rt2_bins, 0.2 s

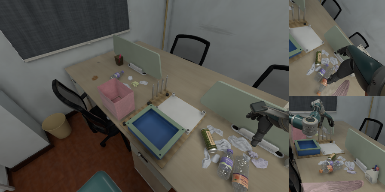R 540 -88 1141, 1 0 -100, 96 26 1, 96, tips 15 -12 123, 21 106 124, 4 106 125, -13 107 122, -28 104 102. Base. Head 42 45. Camera 114 49 1536, 53 47 -71, 66 -75 0

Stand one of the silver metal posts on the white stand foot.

0 128 127 128 128 128 128 0 128 128 128 128 128 128 128 128 128 128 128 128 128 128 128 144 168 138 128 128
